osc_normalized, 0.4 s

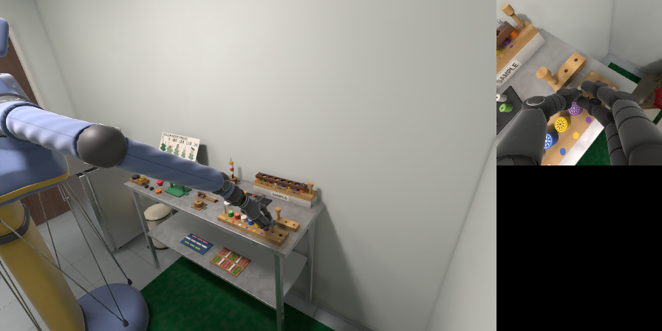R 831 -771 945, 63 -15 -76, -54 -79 -29, 0, tips 0 -10 176, 15 12 179, -15 5 176. Base. Camera 197 -1514 1702, 53 73 -43, 79 -61 -8

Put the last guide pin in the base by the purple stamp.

[-0.004, 0.001, -0.098, -0.014, 0.006, 0.000, 1.00, 0.000, 0.000, 0.000, 0.000, 0.000, 0.000, 0.000, 0.000, 0.000, 0.000, 0.000, 0.000]
